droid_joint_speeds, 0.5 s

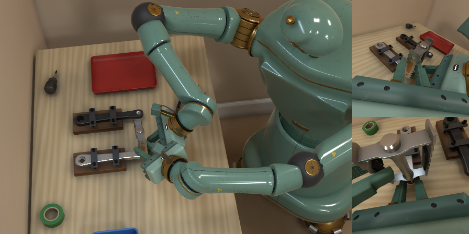R joints 146 36 -119 119 105 -113 158, 616 -250 848, 53 -47 -70, -66 -75 1, 18. L joints 109 -13 -65 37 143 -73 -42, 647 -233 907, -15 -91 -38, -99 16 1, 21. Torso joints 82. Camera 1229 377 2216, -44 -37 -81, -62 78 -2

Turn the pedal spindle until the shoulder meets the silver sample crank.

[-0.28, 0.79, 0.38, 0.37, -0.78, 0.83, -1.69, 0.70, 0.05, 0.47, -0.42, 1.05, -0.62, 0.95, 0.68, 0.82, 0.002]
